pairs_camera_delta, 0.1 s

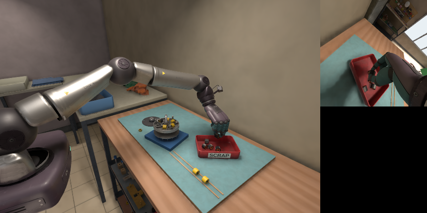R 259 121 725, 3 91 40, 53 33 -78, 5, tips 15 33 124, 16 59 125, 7 45 63, -10 42 56, -22 42 51. Base. Camera 502, -3 -91 -41

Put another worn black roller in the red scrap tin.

position x=+6 y=+9 z=+3 rotation rx=+0.1 ry=-0.4 rz=-0.5 grip=-5 thumb thumb_x=+1 thumb_y=+14 thumb_z=-4 index index_x=+2 index_y=-15 index_z=-5 middle middle_x=+0 middle_y=+0 middle_z=+0 ring ring_x=+0 ring_y=+0 ring_z=+0 little little_x=+0 little_y=+0 little_z=+0 | base forward=+0 left=+0 turn_left=+0.0
